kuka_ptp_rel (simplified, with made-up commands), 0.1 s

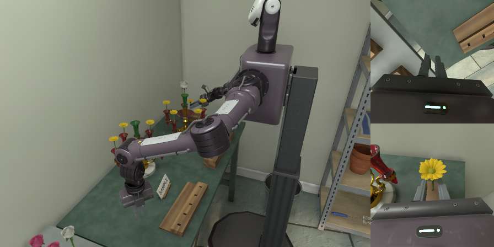R joints 55 64 -119 60 33 13 -83, 574 -488 118, 83 24 -50, 27 -96 0, 24. L joints 78 86 -100 87 -68 0 -130, 376 540 191, 0 0 -100, -66 -75 0, 12. Torso joints 852. Base. Camera -72 1105 984, 35 -79 -51, -92 -39 -3

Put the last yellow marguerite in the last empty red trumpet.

R: PTP_REL {A1 -0.44, A2 -1.00, A3 0.36, A4 -1.32, A5 -0.03, A6 0.14, A7 0.42}
